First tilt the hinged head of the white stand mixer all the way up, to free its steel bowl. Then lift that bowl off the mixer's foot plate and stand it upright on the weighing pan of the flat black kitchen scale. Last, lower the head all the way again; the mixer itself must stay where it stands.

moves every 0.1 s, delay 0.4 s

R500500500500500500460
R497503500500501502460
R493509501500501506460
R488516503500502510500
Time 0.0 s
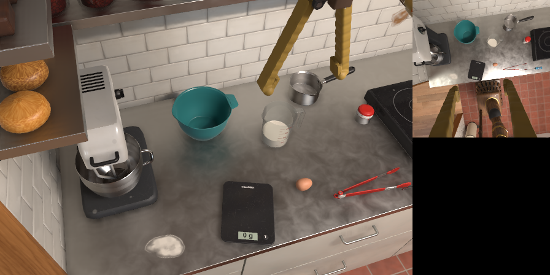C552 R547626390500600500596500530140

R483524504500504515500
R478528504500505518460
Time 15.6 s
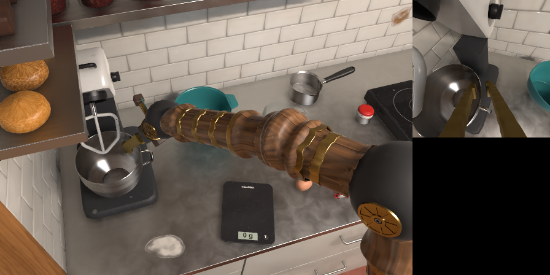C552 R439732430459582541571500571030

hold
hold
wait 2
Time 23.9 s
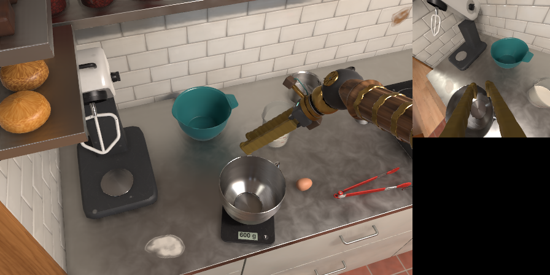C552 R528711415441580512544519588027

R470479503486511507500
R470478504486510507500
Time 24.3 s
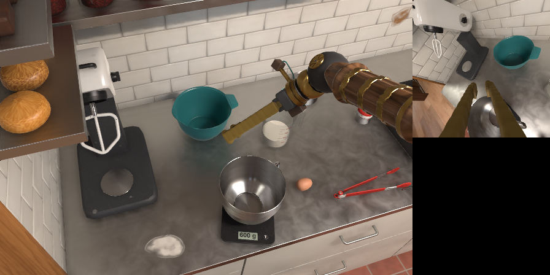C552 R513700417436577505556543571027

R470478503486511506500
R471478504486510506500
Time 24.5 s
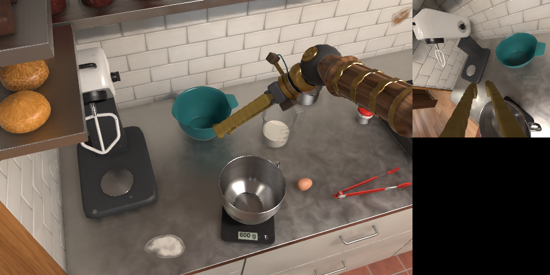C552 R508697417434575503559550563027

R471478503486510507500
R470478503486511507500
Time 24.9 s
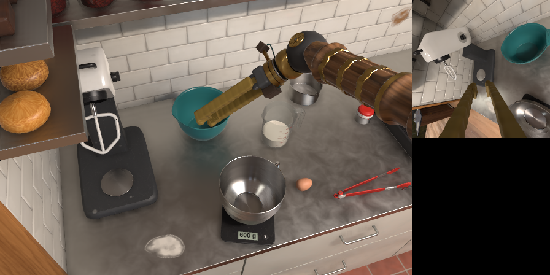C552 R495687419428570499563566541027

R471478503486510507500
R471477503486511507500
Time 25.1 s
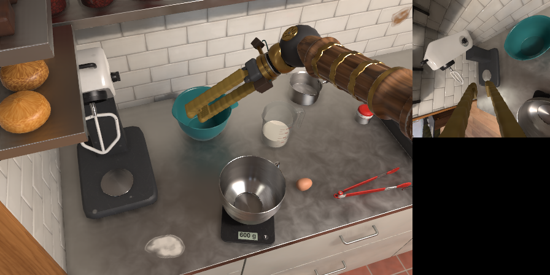C552 R489683419425567497563572528027

R470478504486511507500
R470478504486511507500
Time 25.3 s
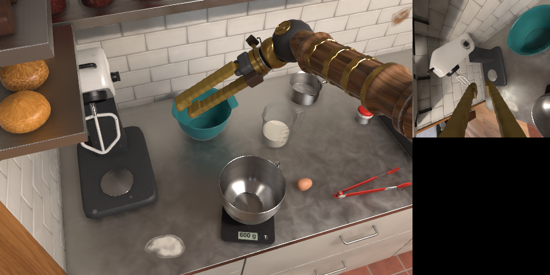C552 R482678420423564496563576515027

R471478504486511506500
R471477503486510506500
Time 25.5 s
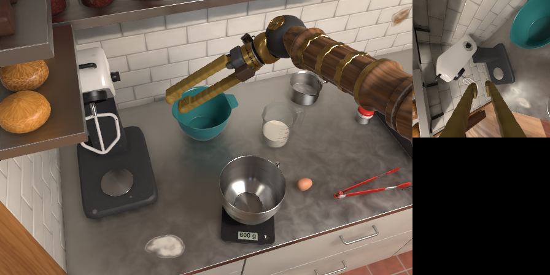C552 R476673421420560496560580502027

R471477504486510507500
R470478504486511507500
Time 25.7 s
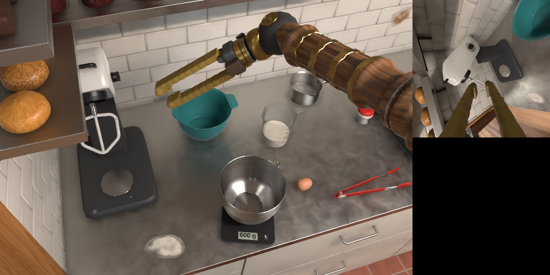C552 R469668422418556496556582488027

R470478503486511506500
R470479504485511506500
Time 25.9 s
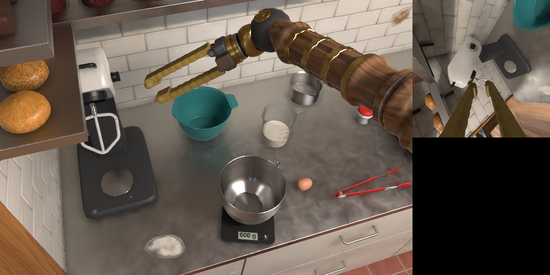C552 R462663423415553497552582475027

R470479504486510506500
R471479504487510506500
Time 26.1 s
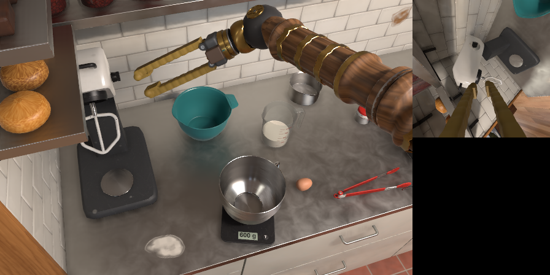C552 R454657424413548499545579459027

R473481503488509506500
R479485503490507505500
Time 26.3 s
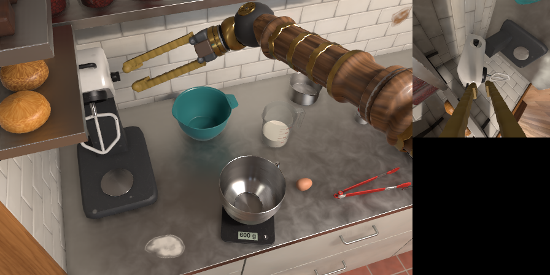C552 R449654424411546500540577450027

R486490502493505504500
hold
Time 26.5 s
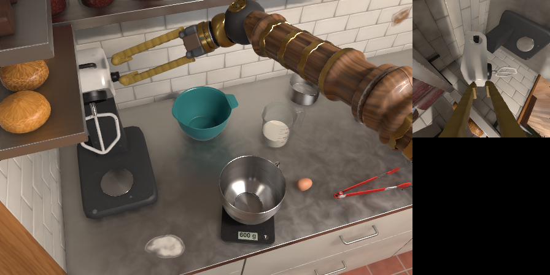C552 R443649425410543502533572439027

R499498500
R500499500
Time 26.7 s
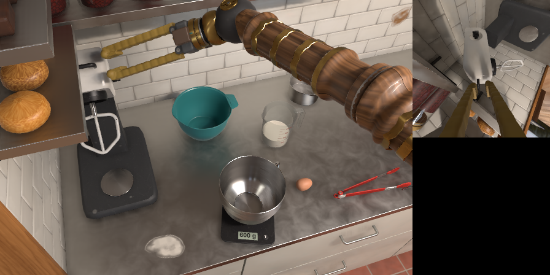C552 R436645426408540504525566429027

hold
hold
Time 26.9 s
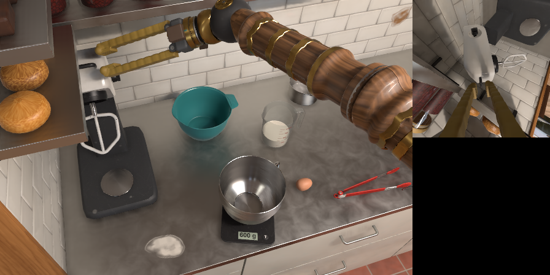C552 R434644426408539505523564427027

R494503500
R486506501
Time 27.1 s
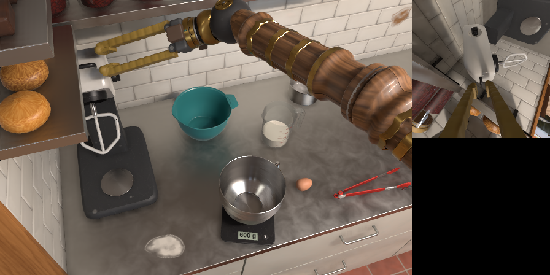C552 R434644426408538505523564427027

R481508502
R479508501
R481507501
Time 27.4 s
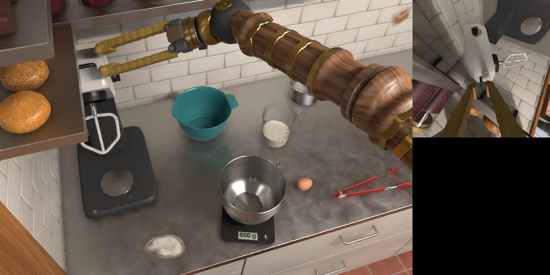C552 R434644426408538505522565427027

R486505501500501500500
R492503500
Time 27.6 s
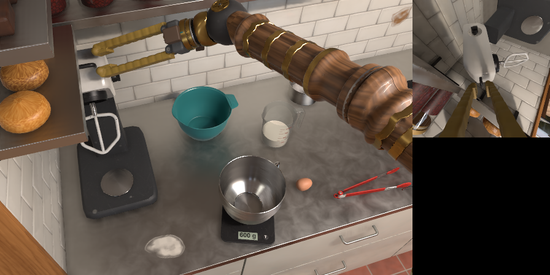C552 R431645426408538505523565427027

hold
hold
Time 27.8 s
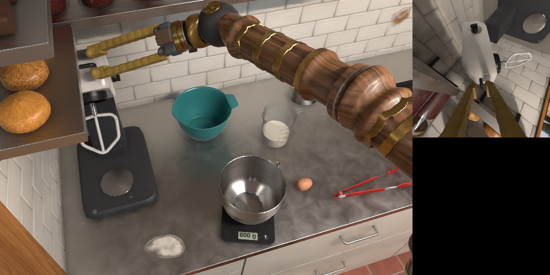C552 R427647427408538505523564427027

hold
R500500500500500500473
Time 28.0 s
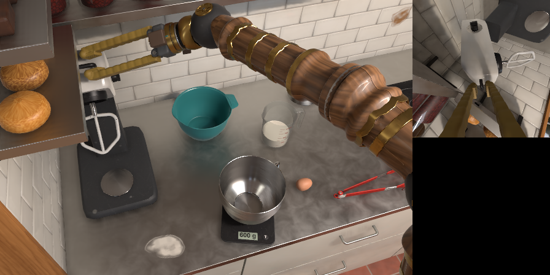C552 R424648427408538506522564427027

hold
hold
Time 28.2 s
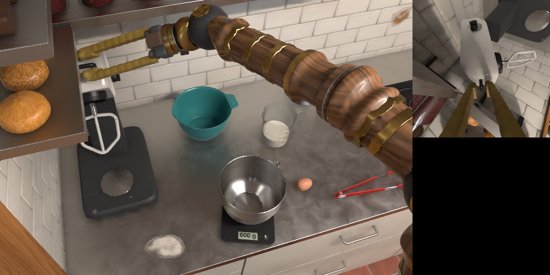C552 R423648427408538506522564427027

hold
hold
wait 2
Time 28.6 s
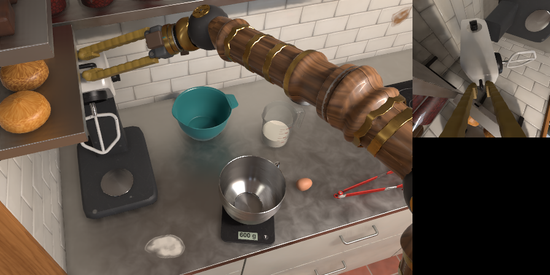C552 R423648427408538506522564427026

hold
hold
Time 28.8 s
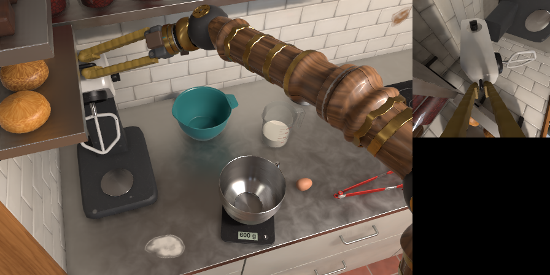C552 R423649426408539506522564427011

hold
hold
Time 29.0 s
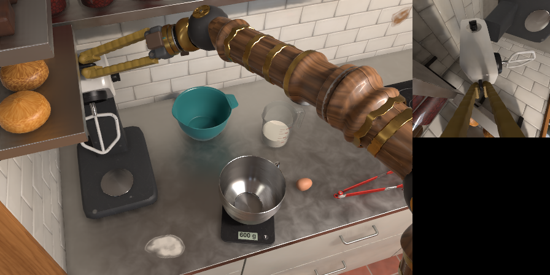C552 R423649426408539506522564427010

hold
R502503495503500501500
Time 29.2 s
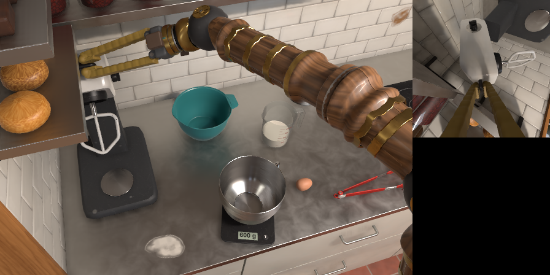C552 R423649426408538506522564427010

R504507488506500502500
R507514479510500503500
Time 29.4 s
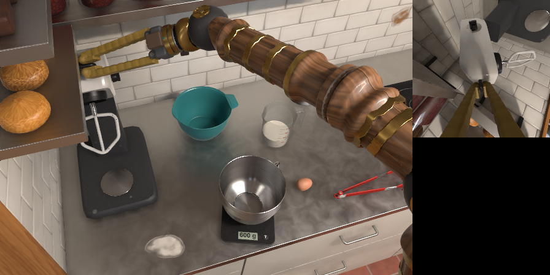C552 R423649426408538506522564427009

R509520472512500503500
R510525469513499503500
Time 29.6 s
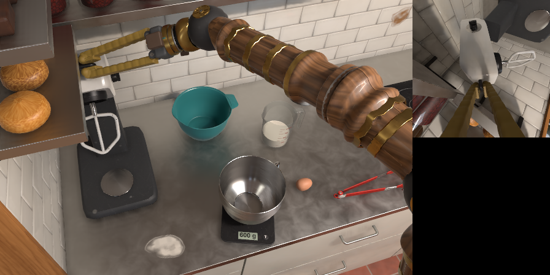C552 R423649426408538506522565427009

R509528469514499503500
R509531470515499503500
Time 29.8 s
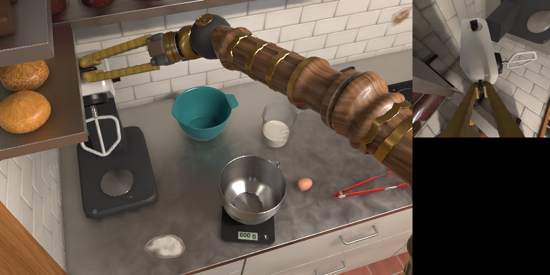C552 R424652422407534509520572433009

R508533472515499503500
R508535474515499503500
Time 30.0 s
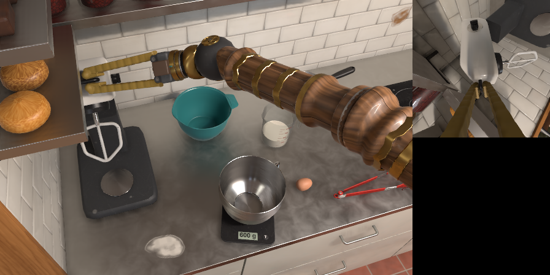C552 R426655417406531512517577438009

R507536476515500503500
R506537479514500503500
